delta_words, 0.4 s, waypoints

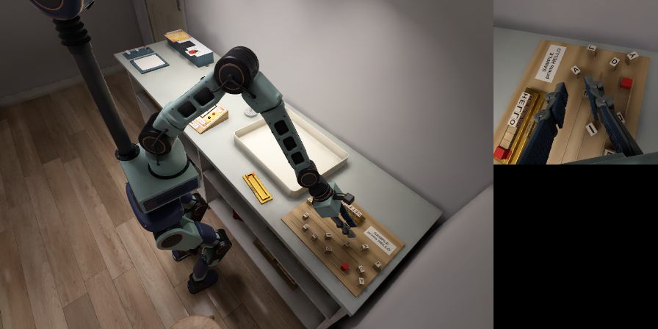R 372 795 417, 64 73 -24, -37 1 -93, 30. Base. Camera 1714, 2 75 66, 100 -3 0

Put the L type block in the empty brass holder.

R right 55 down 9 near 45 tipnear 2 cw 26 tipright 1 B500500500
